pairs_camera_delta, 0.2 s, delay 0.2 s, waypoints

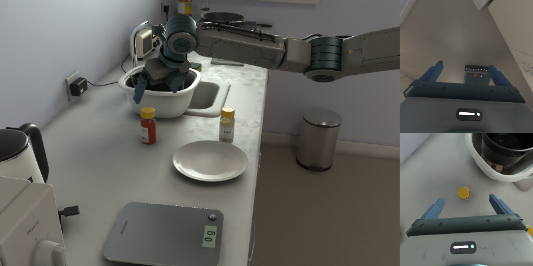R -116 -108 1040, -36 56 74, 76 -29 58, 110. L 322 474 159, -2 88 48, -56 -41 72, 110. Camera 572, 2 -88 -48

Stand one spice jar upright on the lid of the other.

R: position x=-4 y=+30 z=+0 rotation rx=+0.4 ry=+4.5 rz=+2.2 | L: position x=+0 y=+0 z=+0 rotation rx=+0.0 ry=+0.0 rz=+0.1
